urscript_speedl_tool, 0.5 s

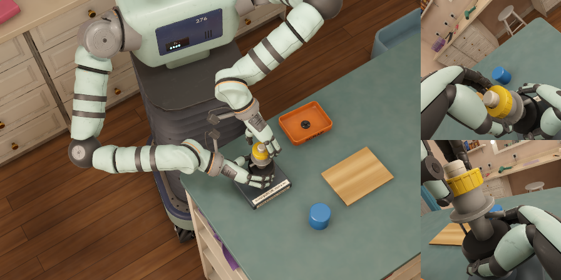R 36 1472 822, 78 43 45, 49 1 -87, 63, tips 13 4 104, 19 78 105, 4 80 105. L 32 1377 822, -1 100 0, -78 -1 63, 52, tips 12 -7 105, 18 -72 105, 4 -71 105. Camera 1565, -6 85 53, 100 7 0

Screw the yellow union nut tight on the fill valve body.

speedl(in_tool([0.000, 0.000, -0.001, 0.00, 0.00, 0.00]), a=5) # right
rq_move(103) # right
set_thumb([0.000, 0.000, 0.000]) # right
set_index([0.000, 0.000, 0.000]) # right
set_middle([0.000, 0.000, 0.000]) # right
speedl(in_tool([0.001, 0.000, 0.000, 0.01, -0.01, -0.70]), a=5) # left
rq_move(107) # left
set_thumb([0.000, -0.014, 0.000]) # left
set_index([0.000, -0.003, 0.000]) # left
set_middle([0.000, -0.003, 0.000]) # left
